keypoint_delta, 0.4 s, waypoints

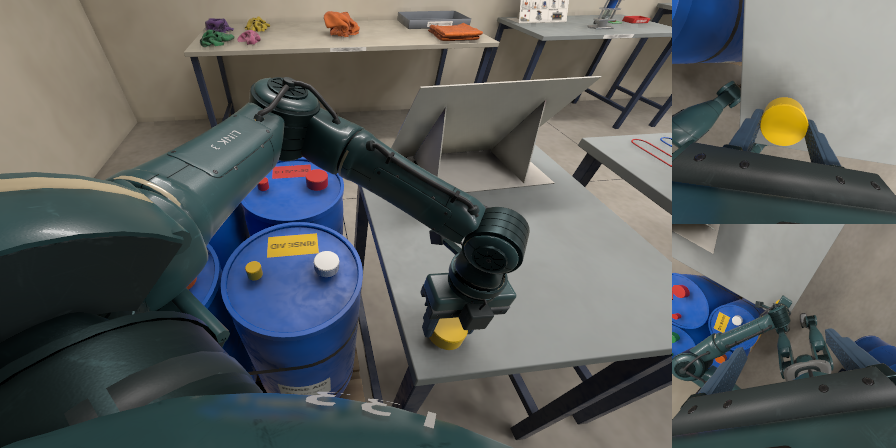R 212 19 242, 0 100 0, 77 0 -64, 110. L 184 466 240, -1 100 0, 100 1 8, 57. Base. Head 40 44. Camera 497, 0 69 72, 100 0 0

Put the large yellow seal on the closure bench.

R500500500 L500512500490500499510500501 B500500500 E497498
